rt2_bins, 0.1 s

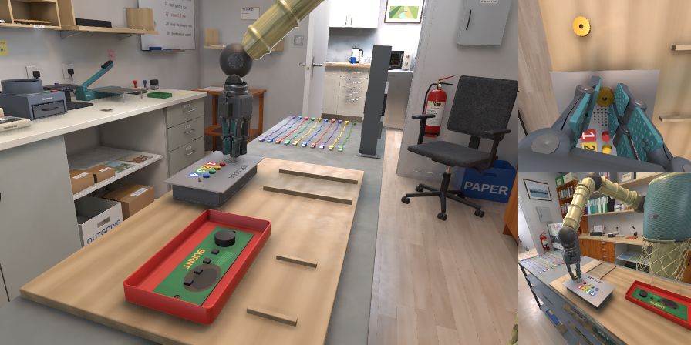R 870 -37 91, 1 1 -100, -100 0 -1, 22. Camera 235 671 367, 57 -74 -34, -78 -62 3

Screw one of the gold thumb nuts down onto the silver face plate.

0 128 128 128 128 128 101 213
